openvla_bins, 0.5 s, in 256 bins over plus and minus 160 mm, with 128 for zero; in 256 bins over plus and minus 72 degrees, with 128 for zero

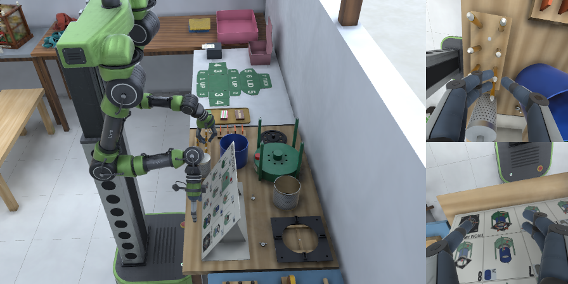R -69 268 1518, 4 76 65, 6 -65 76, 87, tips 0 -53 146, 12 52 147, -12 52 147. L -32 -12 1899, 3 76 65, 100 -6 3, 12, tips 0 15 146, 12 -14 146, -12 -14 146. Base. Camera 1327, -4 -76 -65

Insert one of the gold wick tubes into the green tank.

128 128 128 128 128 128 178 128 128 128 128 128 128 128 128 128 129 135 134 128 128 128 0 128 123 128 128 133 128 128 132 128 128 128 128
